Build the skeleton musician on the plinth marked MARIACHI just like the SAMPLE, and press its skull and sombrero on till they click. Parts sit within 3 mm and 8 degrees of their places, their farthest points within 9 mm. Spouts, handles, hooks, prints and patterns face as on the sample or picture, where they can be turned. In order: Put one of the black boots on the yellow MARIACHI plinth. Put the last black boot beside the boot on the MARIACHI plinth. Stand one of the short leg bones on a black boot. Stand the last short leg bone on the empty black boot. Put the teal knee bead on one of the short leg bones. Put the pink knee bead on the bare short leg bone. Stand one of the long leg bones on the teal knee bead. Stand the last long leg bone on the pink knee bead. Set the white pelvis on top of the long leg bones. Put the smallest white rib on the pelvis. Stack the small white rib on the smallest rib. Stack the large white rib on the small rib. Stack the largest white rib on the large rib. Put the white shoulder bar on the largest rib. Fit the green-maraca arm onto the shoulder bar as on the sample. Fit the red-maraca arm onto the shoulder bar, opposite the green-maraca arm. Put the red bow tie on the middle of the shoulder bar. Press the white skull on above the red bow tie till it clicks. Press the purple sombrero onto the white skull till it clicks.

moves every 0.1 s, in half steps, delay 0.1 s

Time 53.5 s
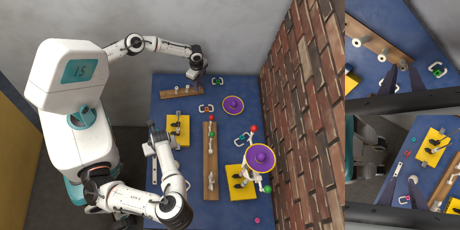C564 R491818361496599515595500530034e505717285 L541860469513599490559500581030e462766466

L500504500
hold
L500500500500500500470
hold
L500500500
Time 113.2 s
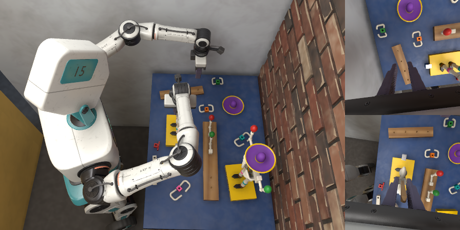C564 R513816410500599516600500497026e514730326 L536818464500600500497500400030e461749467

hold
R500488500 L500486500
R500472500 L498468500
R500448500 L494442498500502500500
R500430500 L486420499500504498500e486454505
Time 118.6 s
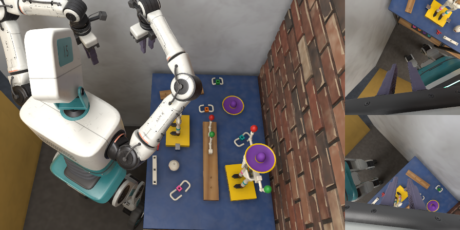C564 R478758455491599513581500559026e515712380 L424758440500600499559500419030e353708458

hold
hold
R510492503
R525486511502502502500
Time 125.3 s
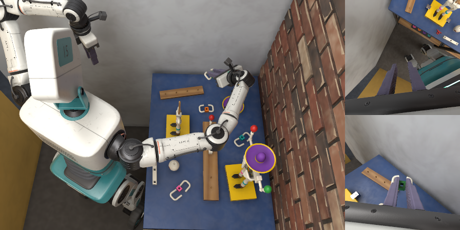C564 R550812462457570557579499561019e545763356 L424758440500600499559500419030e353708458

R450428437500462502500
R448430435500462502500
R448430433498462502500
R446430433498462502500e501470490
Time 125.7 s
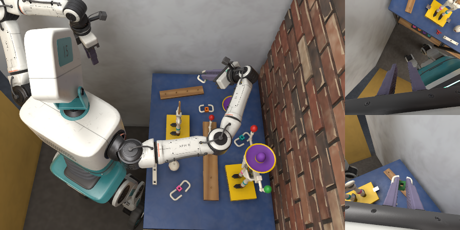C564 R541799450444570545562499578019e546759352 L424758440500600499559500419030e353708458

R444432433500462502500
R444434431500462500500
R441440427500464500500
R441444425498466502500
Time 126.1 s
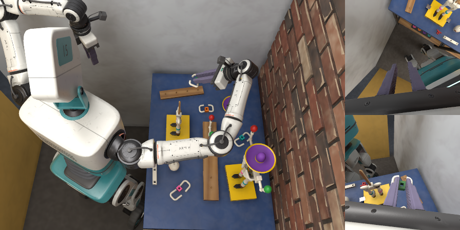C564 R527782433434570526535499594019e546753347 L424758440500600499559500419030e353707459

R439458422498466502500
R439474422500468502500
R446496431500472502500
R459514444498478502500e500506474
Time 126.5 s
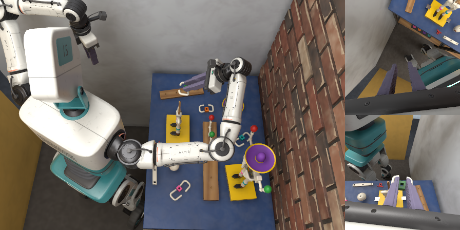C564 R516775418430570511515500599019e546752342 L424758440500600499559500419030e353707459

R476520465498486502500e499500480
R489518485500492502500e499504490
R496510496
hold
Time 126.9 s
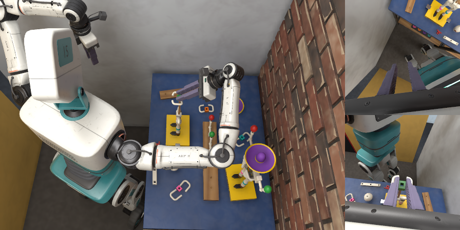C564 R510778409428570502503500600019e546753337 L424758440500600499559500419030e353708458

hold
R500500500
R500502500
R502506498500498500500
R504510498500498502500
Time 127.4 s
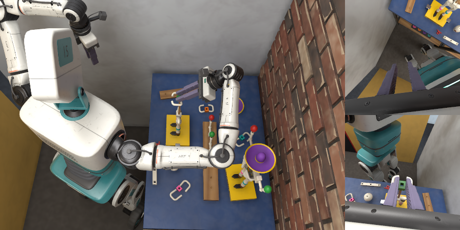C564 R510779409428570502503500600019e546754337 L424758440500600499559500419030e353708458

R504514500
R502516500
R502516500
R500516500
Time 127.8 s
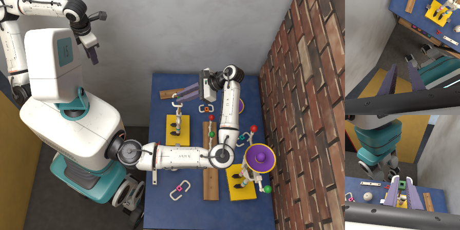C564 R511782409428569501502500600019e546755337 L424758440500600499559500419030e353708458

R500518500
R500524500
R500538500
R500552500
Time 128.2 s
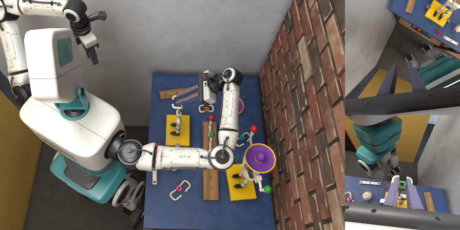C564 R511786409428569501502500600019e546756336 L424758440500600499559500419030e353708458

R500558500
R500560500
R502560500
R502558500
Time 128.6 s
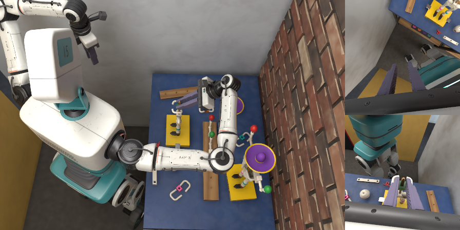C564 R511798409427569501502500600019e546760335 L424758440500600499559500419030e353708458

R500554500
R500546500e500506500
R500532500
R500520500
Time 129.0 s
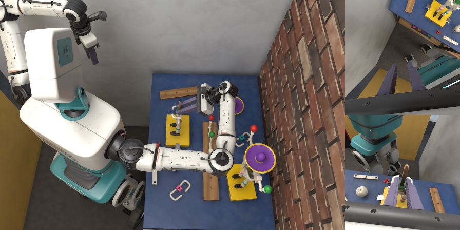C564 R511810409427569501502500600019e546763334 L424758440500600499559500419030e353708458

R500510500
hold
hold
R500504500500500500512
hold
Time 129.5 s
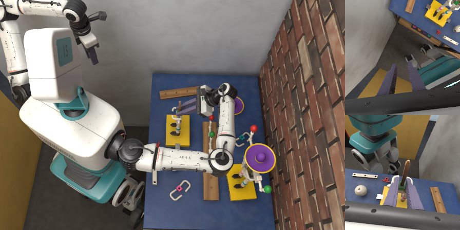C564 R511812409428569501502500600019e546763334 L424758440500600499559500419030e353708458

hold
R500502500
hold
hold
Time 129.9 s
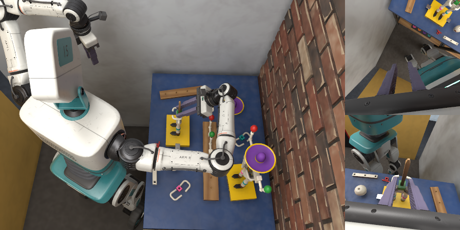C564 R511813409428569501502500600031e546763334 L424758440500600499559500419030e353708458

hold
R500486500
R500470500
R500450500
R500432500
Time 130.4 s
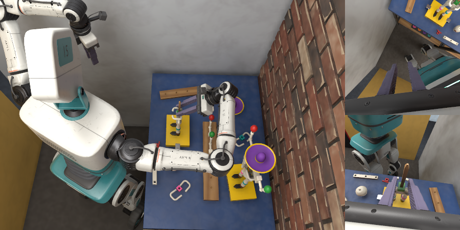C564 R511807409428569502502500600031e546762334 L424758440500600499559500419030e353708458

R500418500
R500414500
R500416500e501474514
R502422504e499470514
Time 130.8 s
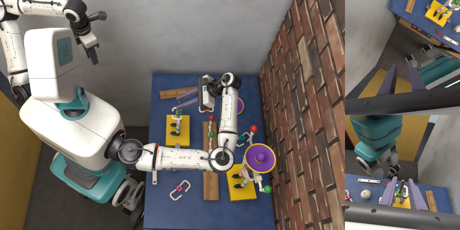C564 R511788409428569501502500600031e546757335 L424758440500600499559500419030e353707458

R517442513500500500500e499476524
R536470524500500496500
R554510539499500488500
R565546548499500480500
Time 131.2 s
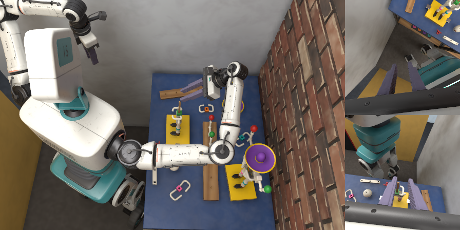C564 R516781413429571502502500600031e546753340 L424758440500600499559500419030e353708458

R563568550499498476500
R559582549500498472504
R557592547500498470500
R555594545500498468500
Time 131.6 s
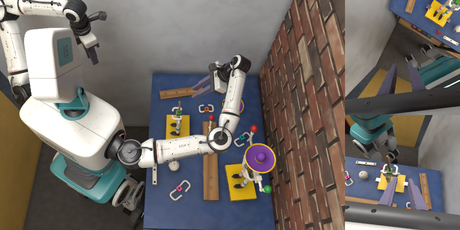C564 R530795423443582500501500600031e546754352 L424758440500600499559500419030e353708458

R551596541500498468500
R548598539502498466500e493508524
R546600535502498466500 Le500500500
R542600534502498468500
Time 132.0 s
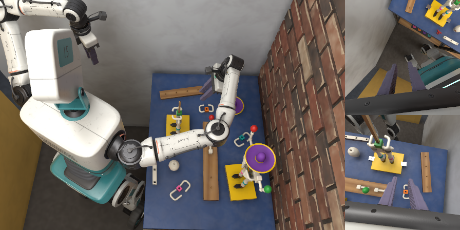C564 R542819433467594499499501600034e544757361 L424758440500600499559500419030e353708458

R536602530502496470500
R534606524502496470500
R529604518502496470500
R521602515502498474500
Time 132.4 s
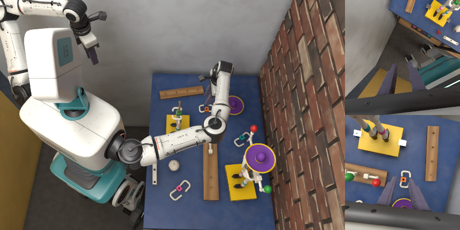C564 R549841438488599499496501600035e542763366 L424758440500600499559500419030e353708458

R515588511503498480500
R508572506501498484500
R504548502
R500528500
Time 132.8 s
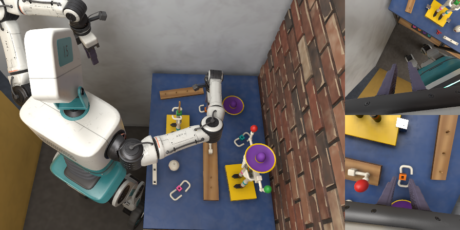C564 R551857440500600499495501600035e541769369 L424758440500600499559500419030e353708458

R502514500
hold
hold
hold
R500508500500498500500
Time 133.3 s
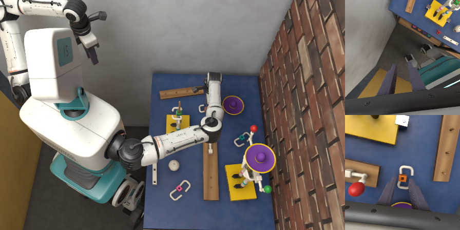C564 R551859440500600500495500600035e540770369 L424758440500600499559500419030e353708458

R498516500
R498526500
R500528500
R500522500
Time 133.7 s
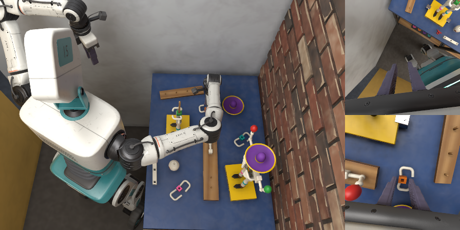C564 R551864440500600500494500600035e540772370 L424758440500600499559500419030e353708458

R500514500
R500508502
hold
hold
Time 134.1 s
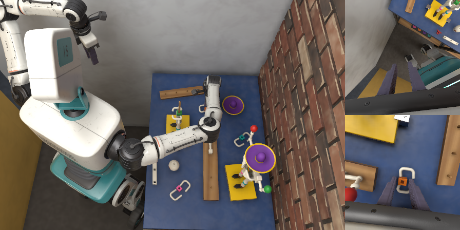C564 R551866440500600500494500600035e539773371 L424758440500600499559500419030e353708458

R500500500500500498465
hold
hold
hold
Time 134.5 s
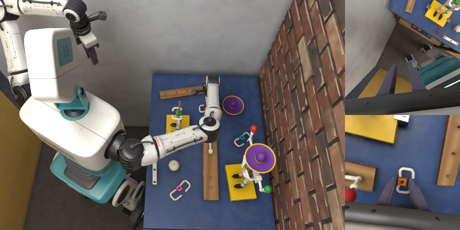C564 R551866440501600500494500600035e539773371 L424758440500600499559500419030e353708458

hold
hold
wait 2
R500484498500498500500
R500466498500494500500
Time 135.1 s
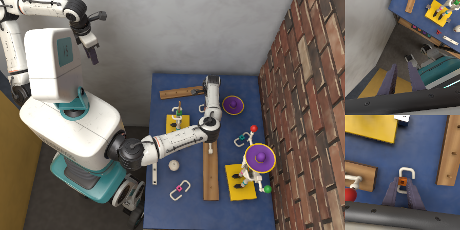C564 R551865440501600500493500600023e540772370 L424758440500600499559500419030e353708458

R498440500502484502500
R496418498500474502500
R496404494500468500500
R491402491500464500500
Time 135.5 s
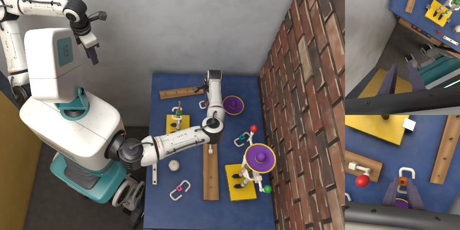C564 R551848439501600501476499597023e542765366 L424758440500600499559500419030e353708458

R489406489498464500500
R487408487498464500500
R485412485500464500500
R483414483500464500500
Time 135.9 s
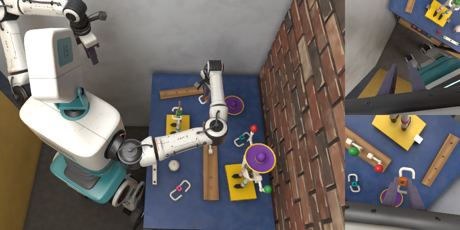C564 R548830437501600501453500588023e543759362 L424758440500600499559500419030e353708458

R479418479498464500500
R477420479498464500500
R475422478498464500500
R472422476500464502500
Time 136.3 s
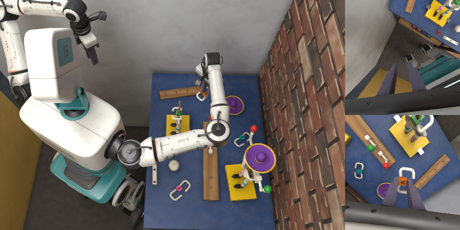C564 R543810432501600501428500570023e544751357 L424758440500600499559500419030e353708458

R468424474500464502500e499468482
R466426472498464500500
R462426470498464500500
R458428468500464500500
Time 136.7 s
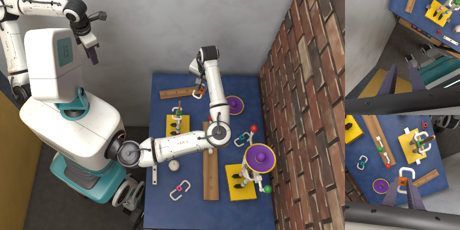C564 R536795427500600501414500551023e544746354 L424758440500600499559500419030e353708458

R454432465500464500500
R448436461498464500500
R439446456498464502500
R435460450498466502500e497474476
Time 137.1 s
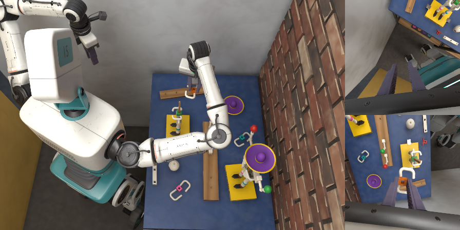C564 R524779418500600502402500522023e544740350 L424758440500600499559500419030e353708458

R441486451498472500500e498478468
R452508461500478500500e500494474
R470520476498484502500e503506482
R487520489498490502500
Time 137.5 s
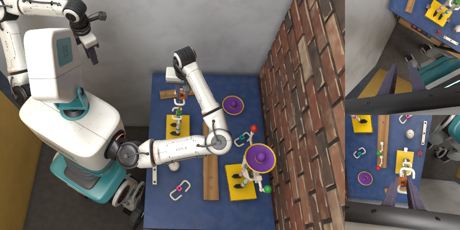C564 R514779409500600501400500504023e543738344 L424758440500600499559500419030e353708458

R496514496
hold
hold
hold
R500504502
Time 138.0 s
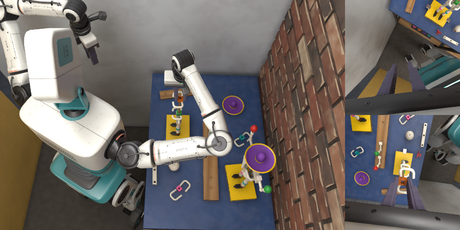C564 R513781408500600501400500502023e544738344 L424758440500600499559500419030e353708458

R498510504
R498514504
R500514502
R500514500
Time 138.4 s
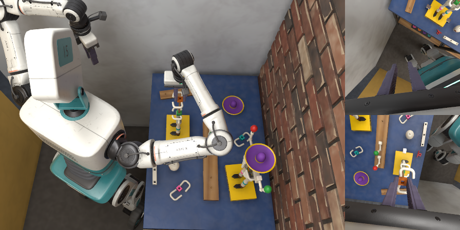C564 R513783409500600501400500502023e544739344 L424758440500600499559500419030e353708458

R500514500
R500516500
R500518500
R500530500
